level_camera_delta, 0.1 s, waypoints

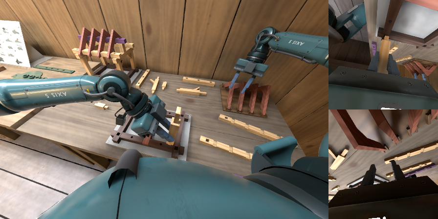R 347 321 423, -26 91 -32, 77 0 -64, 44. L 20 308 174, 62 76 -16, 25 0 97, 23. Base. Head -15 48. Camera 442, 0 74 67, 100 0 0

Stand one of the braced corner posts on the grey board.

R500499500 L518511493498500491477 B501500500 E503495
